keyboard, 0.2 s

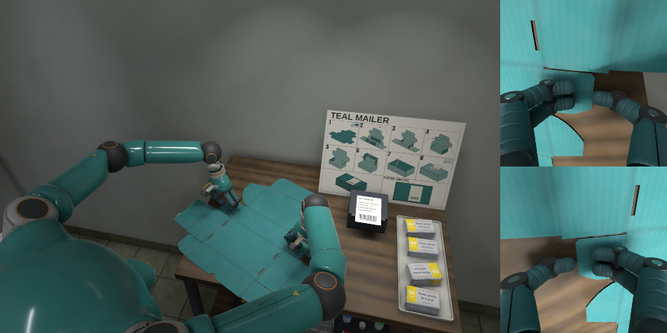R 109 991 727, -10 99 10, -75 -14 64, 19, tips 0 -18 128, 12 18 130, -12 18 130. L -139 991 936, 12 99 -9, -75 15 64, 19, tips 0 18 128, 12 -18 130, -12 -18 130. Base. Camera 1791, -4 65 76, 100 6 0

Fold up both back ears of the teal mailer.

R> a3 r7 w1 z2 L> d3 r6 s2 z2
